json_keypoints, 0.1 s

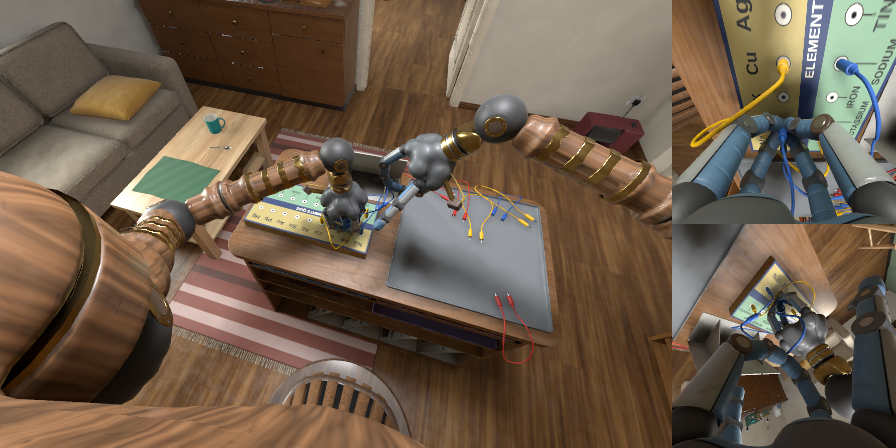R 600 45 267, 0 57 -82, -1 82 57, 0, tips 0 -8 164, 129 0 171, 0 7 164, -115 0 177. L 579 140 66, -1 -14 -99, 70 71 -10, 5, tips 0 12 178, 14 0 178, 0 -13 179, -11 0 178. Base. Camera 104 22 811, 53 17 -83, 31 -95 0
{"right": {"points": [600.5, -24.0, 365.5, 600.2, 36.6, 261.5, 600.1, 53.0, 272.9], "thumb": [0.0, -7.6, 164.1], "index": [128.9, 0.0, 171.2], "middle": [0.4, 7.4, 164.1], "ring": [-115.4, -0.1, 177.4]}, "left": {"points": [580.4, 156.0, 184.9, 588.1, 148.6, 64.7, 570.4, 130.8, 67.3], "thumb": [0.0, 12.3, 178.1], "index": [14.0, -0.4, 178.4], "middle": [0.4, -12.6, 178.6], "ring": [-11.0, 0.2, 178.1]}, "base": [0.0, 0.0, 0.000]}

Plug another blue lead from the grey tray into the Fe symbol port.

{"right": {"points": [600.6, -23.9, 365.6, 600.4, 36.4, 261.4, 600.3, 53.3, 273.1], "thumb": [0.0, -0.9, 158.8], "index": [129.1, 0.0, 171.1], "middle": [0.1, -2.2, 156.8], "ring": [-115.8, -0.1, 177.3]}, "left": {"points": [580.1, 156.7, 182.1, 586.0, 147.4, 62.2, 572.0, 133.3, 64.3], "thumb": [0.0, -6.3, 166.4], "index": [-13.9, -0.1, 159.4], "middle": [0.4, 15.7, 159.2], "ring": [16.0, 0.1, 159.1]}, "base": [0.1, 0.0, 0.000]}
